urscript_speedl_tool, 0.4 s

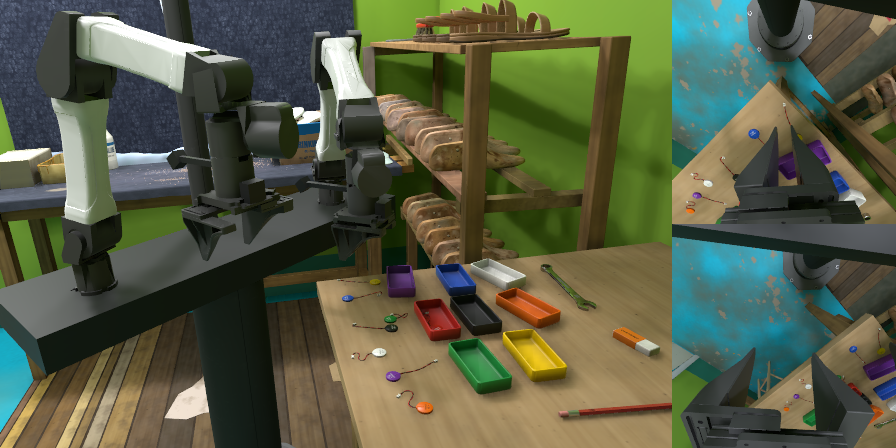R -183 288 732, 1 100 0, 68 0 74, 75. L -3 386 910, 0 100 1, 48 -1 88, 18. Camera 449, -2 34 94, 100 5 0

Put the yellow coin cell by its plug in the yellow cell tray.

speedl(in_tool([0.000, 0.000, 0.000, 0.00, 0.00, 0.00]), a=5) # right
rq_move(0) # right
speedl(in_tool([0.039, 0.015, 0.055, 0.00, 0.01, 0.04]), a=5) # left
rq_move(195) # left
